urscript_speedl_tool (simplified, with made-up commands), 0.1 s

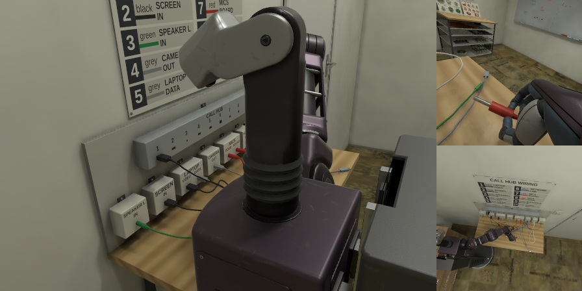R 225 478 924, 8 89 45, 98 0 -18, 2, tips 14 29 90, 15 50 91, 5 38 53, -8 35 48, -18 35 43. Base. Camera 1422, -2 40 92, 100 5 0

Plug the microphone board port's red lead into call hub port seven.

speedl(in_tool([0.077, -0.115, -0.007, 0.36, 0.00, -0.70]), a=5)
rq_move(255)
set_thumb([0.000, 0.000, 0.000])
set_index([0.000, 0.000, 0.000])
set_middle([0.000, 0.000, 0.000])
set_ring([0.000, 0.000, 0.000])
set_little([0.000, 0.000, 0.000])
set_base([0.000, 0.000, 0.00])
